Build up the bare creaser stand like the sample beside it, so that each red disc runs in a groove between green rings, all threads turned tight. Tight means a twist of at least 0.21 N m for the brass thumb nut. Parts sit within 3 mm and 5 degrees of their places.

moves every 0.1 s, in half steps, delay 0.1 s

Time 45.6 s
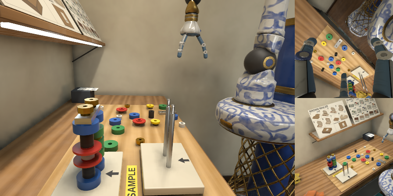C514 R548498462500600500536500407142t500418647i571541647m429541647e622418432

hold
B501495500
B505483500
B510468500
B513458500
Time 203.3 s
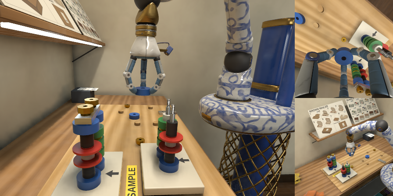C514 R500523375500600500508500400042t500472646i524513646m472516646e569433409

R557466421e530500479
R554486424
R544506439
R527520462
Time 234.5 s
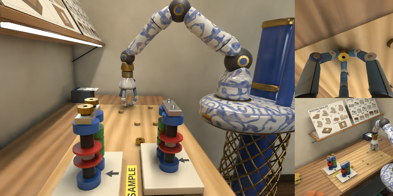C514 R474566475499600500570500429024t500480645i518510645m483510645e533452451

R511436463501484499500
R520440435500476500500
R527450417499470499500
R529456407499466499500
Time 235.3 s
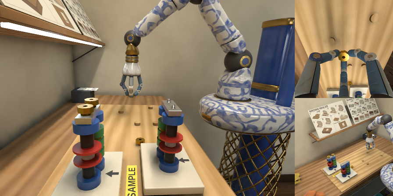C514 R483545447499600500591501458024t500480645i518510645m483510645e549435440

R532464401500464497500
R530462403499466499500
R530458403499466499500
R530458405499466499500
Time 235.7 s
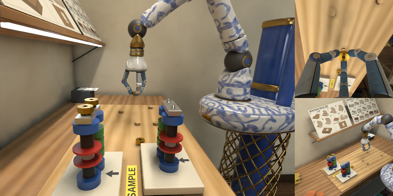C514 R490538426499600500598501483024t500480645i518510645m483510645e558430434

R529458404500466500500
R529460404500466500500
R530462403499466499500
R530466400499466499500
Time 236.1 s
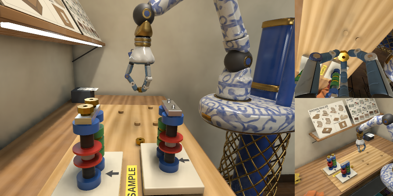C514 R496529406499600501600501508024t500480645i518510645m483510645e564427430

R530470400500466500500
R532474401500466500500i492494496m509495496
R532476398499466499500
R532478398499466499500
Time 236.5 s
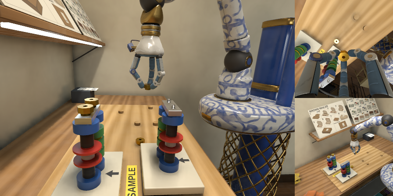C514 R503522384499600501594500533024t500480645i518510645m483510645e566428425

R530480400499466499500e497514460
R532480398500466500500
R532482398500466500500
R530486403499468499500
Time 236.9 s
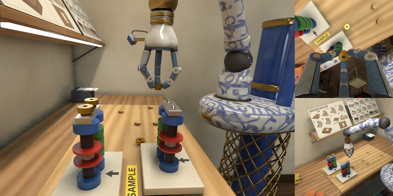C514 R510518362500600501583500556024t500479645i518510645m484510645e565431417

R527488408497470500500
R521494428499478501500
R516500453499488501500
R509504477499494499500
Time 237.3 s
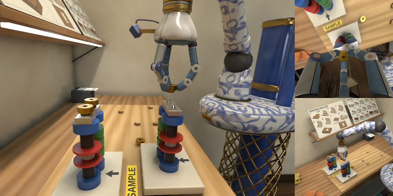C514 R516515344500600501570500572024t500479645i518510645m484510645e563436408

R503506492
hold
hold
R499500501m507494496
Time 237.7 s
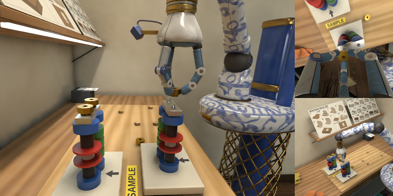C514 R517516340500600500568499574024t500479645i518510645m484510645e562438406

R499500501
hold
hold
hold
R501506501
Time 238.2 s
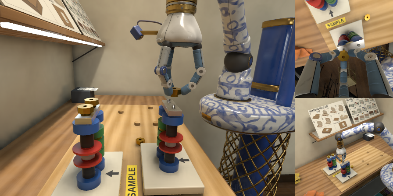C514 R517517341500600500568500574024t500479645i518510645m483509645e562438406

R503514503
R501518501
R501518501
R500520500
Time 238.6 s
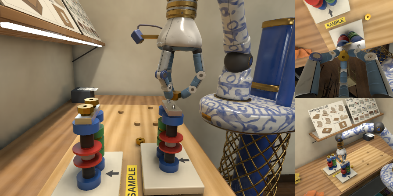C514 R517519341500600500568500574024t500479645i518510645m483509645e562438406

R500520500
R499512501
hold
R501502501
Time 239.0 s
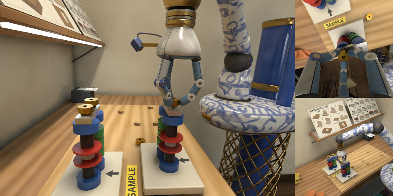C514 R517523341500600500568500574024t500479645i518510645m483509645e561438405

hold
R501502501500508500500
R501502501500546500500
R503502500500586500500
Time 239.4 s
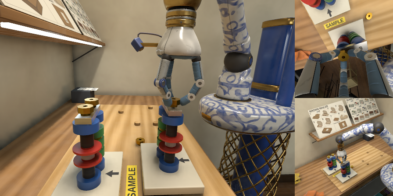C514 R517523341500600500572500569024t500479645i518509645m484509644e561438406

R501502499500606500500e521500482
R501502499500614500500
R501502499500612500500
R501502499500612500500
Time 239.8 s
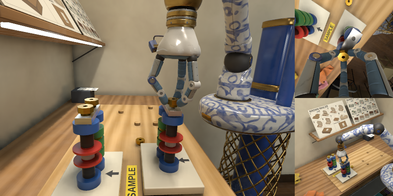C514 R517523340500600500600500499024t500479645i518509645m484509644e565438403

R501502499500612500500
R501502499500614500500
R501502499500614500500
R501502499499612499500t500509496i491497496e518506479
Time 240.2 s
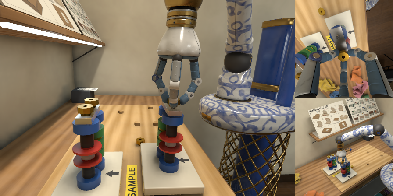C514 R517523340499600500568500426024t500479645i518509645m484509644e568438400

R501502499499612499500
R501502499500614500500
R500502497500614500500
R500502497500612500500
